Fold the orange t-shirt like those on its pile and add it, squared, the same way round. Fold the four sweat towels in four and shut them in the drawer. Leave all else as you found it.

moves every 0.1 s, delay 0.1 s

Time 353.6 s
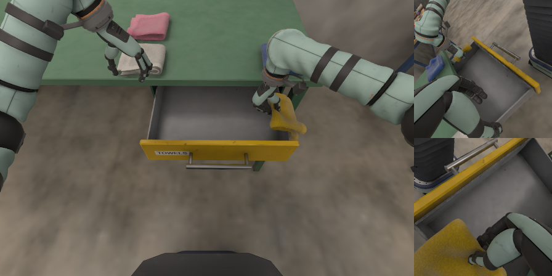C559 R548618345557582500418557499006t512522605i518540605m504541605e590562294 L453582343474597500403474499046t513489604i518431606m503431605e410568291 E500545

hold
hold
hold
hold
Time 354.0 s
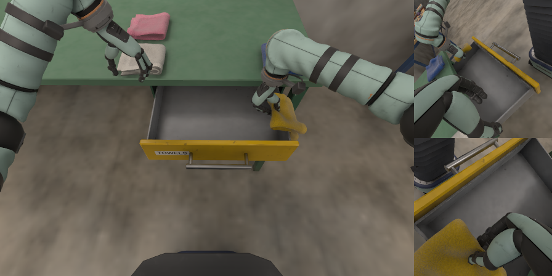C559 R548618345558582500418558499006t512522605i518540605m504541605e590562294 L453582343474597499403474499046t513489604i518431606m503431605e411568291 E500545

hold
hold
hold
hold
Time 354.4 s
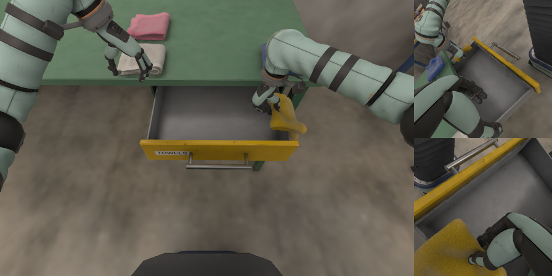C559 R548618345558582500418558499006t512522605i518540605m504541605e590562294 L453582343474597499403474499046t513489604i518431606m503431605e411568291 E500545

R497500498
R494501498
R490503499
R488505499
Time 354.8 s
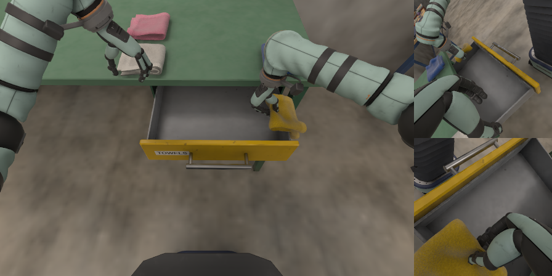C559 R546619345558582500418558499006t512522605i518540605m504541605e588562295 L453582343474597500403474499046t513489604i518431606m503431605e410568291 E500545

R487506499
R487506499
R487506499
R487506499
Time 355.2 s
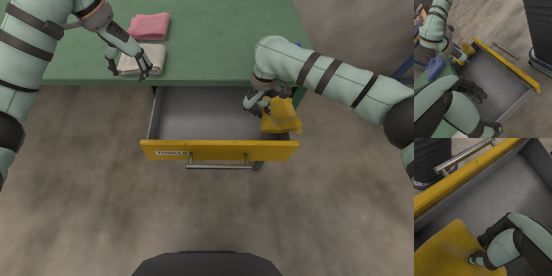C559 R540622345558582500418558499006t512522605i518540605m504541605e583565296 L453582343474597499403474499046t513489604i518431606m503431605e411568291 E500545

R486506498500500501500
R487507498501500502500
R488507499501500502500
R489506499
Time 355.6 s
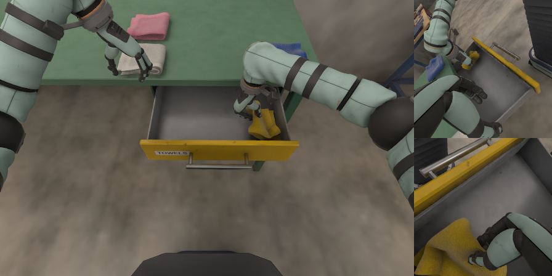C559 R534626345556583500417556499006t512522605i518540605m504541605e579567296 L453582343474597500403474499046t513489604i518431606m503431605e411568291 E500545

R491504499500500501500
R494502499
R497501499500500501500
hold
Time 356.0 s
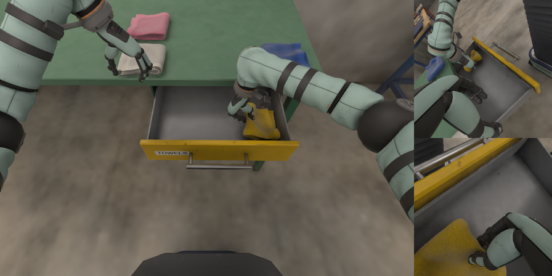C559 R530629345555583500417555499006t512522605i518540605m504542605e576568296 L453582343474597499403474499046t513489604i518431606m503431605e411568291 E500545

R500498498
hold
hold
R497500499500500501500
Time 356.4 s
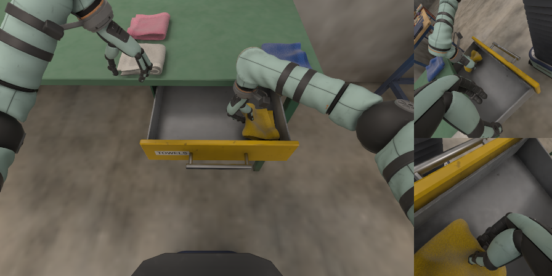C559 R530629345555584500416555499006t512522605i518540605m504542606e576569296 L453582343474597499403474499046t513489604i518431606m503431605e411568291 E500545

R493501499
R490502499500500502500
R489502499500500503500
R491502499
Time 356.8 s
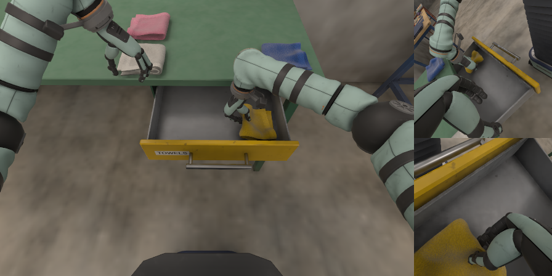C559 R526630345552585500415552499006t512522605i518540605m504542606e574570297 L453582343474597499403474499046t513489604i518431606m503431605e411568291 E500545

R493501499501500502500
R495500499
Rt505537484
hold
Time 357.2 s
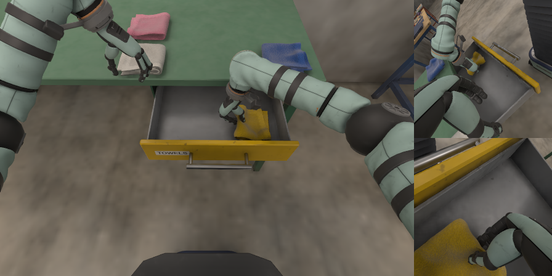C559 R524631345550586500414550499006t512522605i518540605m504542606e573571297 L453582343474597500403474499046t513489604i518431606m503431605e411568291 E500545

hold
hold
hold
R502498498
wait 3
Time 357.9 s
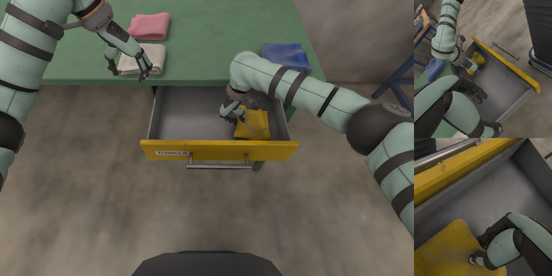C559 R524631345550586500414550499006t512522605i518540605m504542606e573571296 L453582343474597499403474499046t513489604i518431606m503431605e411568291 E500545

Rt504533487i497484492m500491495
Rt502517495i499500499m500504499
Rt501498499i500519501m500516500
Rt501490499i500523501m501521500
Rt501486499i499521499m501518499
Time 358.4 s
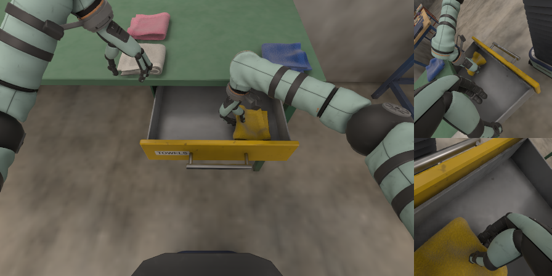C559 R524631345550586500414550499021t512521605i518554606m503555606e573571296 L453582343474597499403474499046t513489604i518431606m503431605e411568291 E500545

Ri499515498m501514499
Rt500495500i499506499m501507500
Rt500499500i500502500m500503500
Rt500501500
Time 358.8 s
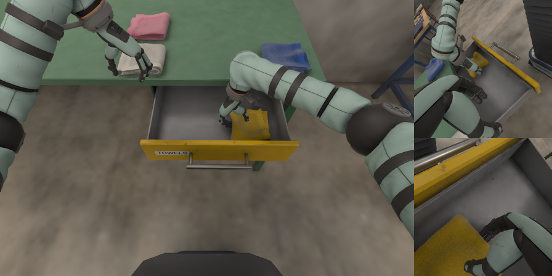C559 R524631345550586500414550499043t513512604i517567605m503567605e573571296 L453582343474597499403474499046t513489604i518431606m503431605e411568291 E500545

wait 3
R496498499500500501500t500498500i500501500m500501500
R491498499500500502500
R488496499500500503500
R486494499500500504500m500501500
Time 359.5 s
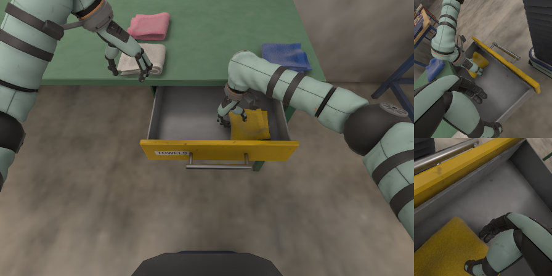C559 R521631345549587500413549499045t512510604i517568605m503568605e571571297 L453582343474597499403474499046t513489604i518431606m503431605e411568291 E500545

R486490499500500505500
R488485499500500505500
R493482499500500506500
R498480498500500506500
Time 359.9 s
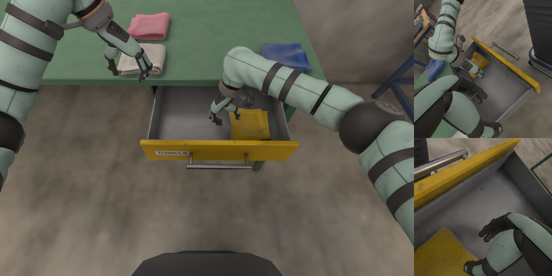C559 R515627345542591500409542499046t512510604i517568605m503568605e571569297 L453582343474597499403474499046t513489604i518431606m503431605e411568291 E500545

R501479498500500505500
R502479499500500504500
R502480499500500504500
R502481499500500504500
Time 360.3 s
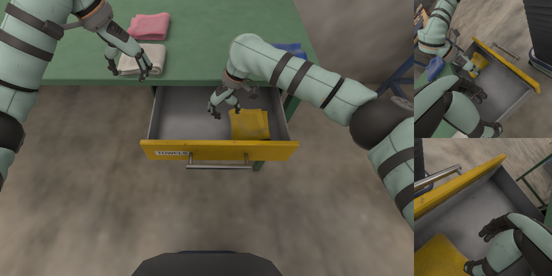C559 R515618345535594500406535499046t512510604i517568605m503569605e575567298 L453582343474597499403474499046t513489604i518431606m503431605e411568291 E500545

R502484499500500503500
R502488499500500502500
R502493499
hold
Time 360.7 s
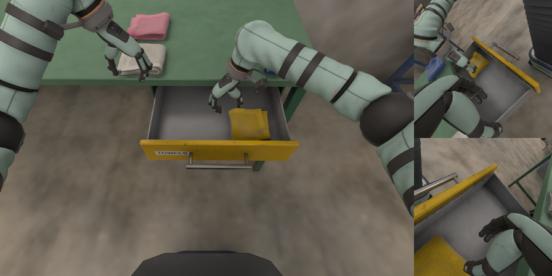C559 R515613345531595500405531499046t512510604i517568605m503569605e577565298 L453582343474597499403474499046t513489604i518431606m503431605e411568291 E500545

hold
hold
R500489499500499500500 L495499495500497500500
R500478501500497501500 L489499491500495500500
R498469503500496501500 L482499487501493500500
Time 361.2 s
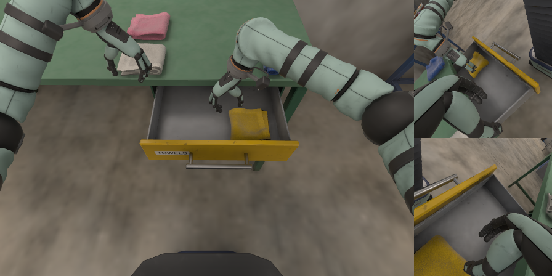C559 R515609345531595500405531497046t512510604i517568605m503569605e577562298 L451582342474597499404474496046t513489604i518431606m503431605e407568289 E500545

R497464505500495501500 L476500484500491500500
R496463509500493501500 L472501482500489500500
R495466512500491501500 L471501480500488500500e475507479
R493470515500489502500 L470501479499488500500e476506478
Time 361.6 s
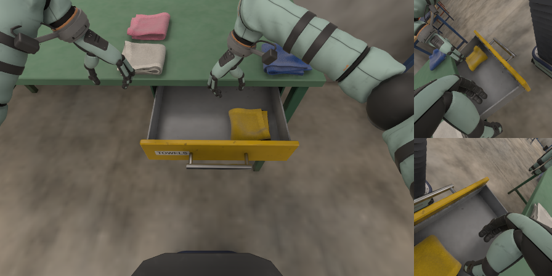C559 R514595349529596503405529488046t512510604i517568605m503569605e572554301 L441583335474597496405474482046t513489604i518431606m503431605e396571280 E500545

R493475519500487502500 L471501480499489500500e477503477
R493481518500487501500 L475500483500490500500e481502480
R494487513500490501500 L481499487500492500500e487501485
R498494506500495501500 L490499492
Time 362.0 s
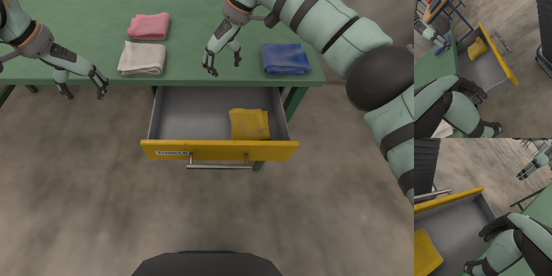C559 R510585357526596507408527470046t512510604i517568605m503569605e557546303 L429584327476597492409475466046t513489604i518431606m503431605e387572270 E500545

R501497501
hold
hold
hold
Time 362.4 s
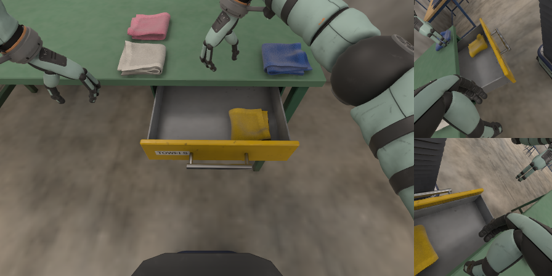C559 R510584359525597508409526468046t512510604i517568605m503569605e555545303 L427584326476597491410474465046t513489604i518431606m503431605e386572269 E500545

hold
hold
R502498497 L502498499
hold
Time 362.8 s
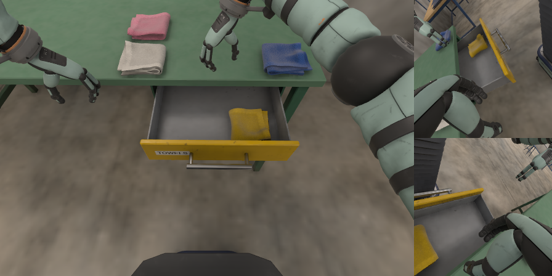C559 R510584359525597508409526468046t512510604i517568605m503569605e556545303 L427584326476597491410474465046t513489604i518431606m503431605e386572269 E500545

hold
hold
B501500499
B507504491
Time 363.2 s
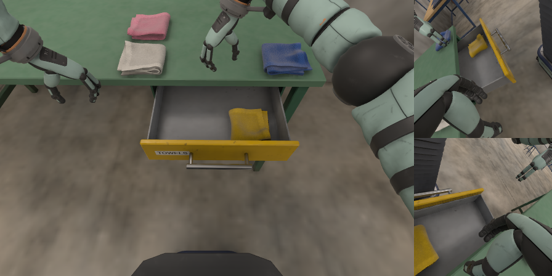C559 R510584358525597508409526468046t512510604i517568605m503569605e556545303 L427584326476597491410474465046t513489604i518431606m503431605e386572270 E500545

R501499498 B518511476
B530518460
B540524448
B547527441
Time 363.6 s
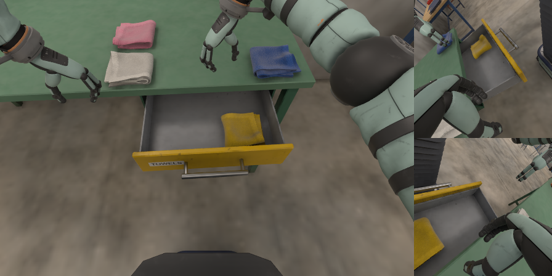C559 R510585359525597508409526468046t512510604i517568605m503569605e554546304 L427584327476597491410474465046t513489604i518431606m503431605e386572271 E500545

B550528437
B548526439
B542523446
B533519457
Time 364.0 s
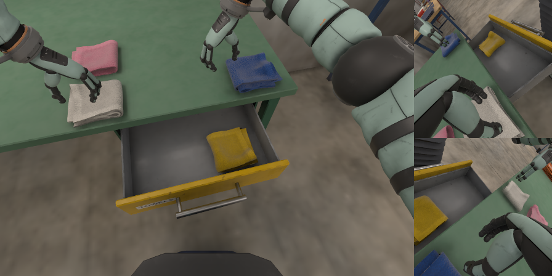C559 R510585358525597508409526468046t512510604i517568605m503569605e557545302 L428584326476597491410474465046t513489604i518431606m503431605e387571268 E500545

B521512472
hold
hold
hold
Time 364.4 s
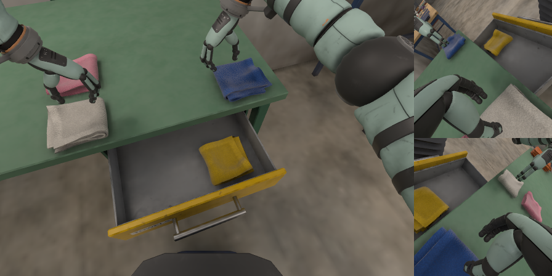C559 R510584358525597508409526468046t512510604i517568605m503569605e557545302 L428584325476597491410474465046t513489604i518431606m503431605e386571268 E500545

hold
hold
hold
hold
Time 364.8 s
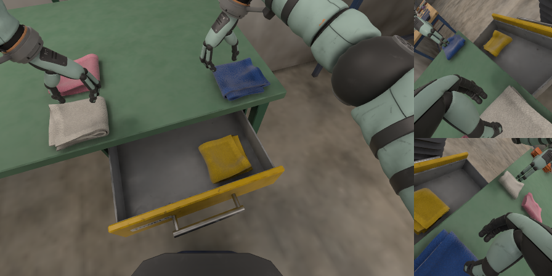C559 R510585358525597508409526468046t512510604i517568605m503569605e556545303 L427584326476597491410474465046t513489604i518431606m503431605e386572269 E500545

hold
hold
hold
R502504500 L502504502
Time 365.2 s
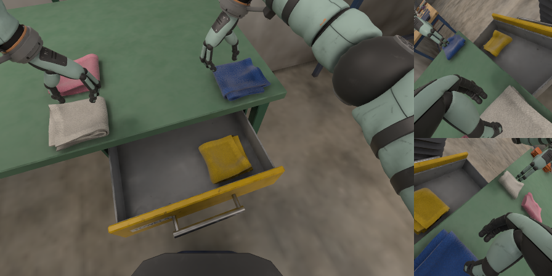C559 R510584358525597508409526468046t512510604i517568605m503569605e556546303 L427584326476597491410474465046t513489604i518431606m503431605e386572270 E500545

R503510502500501500500 L504510504
R503513502 L506514505
R503513502501502501500 L506514505
R503512502 L506513504
